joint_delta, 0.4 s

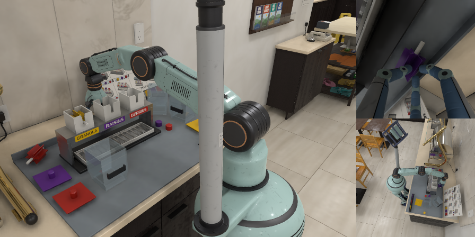R joints -5 62 42 -1 70 -3, 683 64 63, 0 0 -100, 99 14 0, 19, tips 0 -18 147, 15 9 146, -15 9 146. Torso joints 310. Base. Camera -364 634 698, 61 -63 -49, -72 -70 1

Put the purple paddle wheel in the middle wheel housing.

R500501502500497500491t500506500i496498500m504497500 B500500500
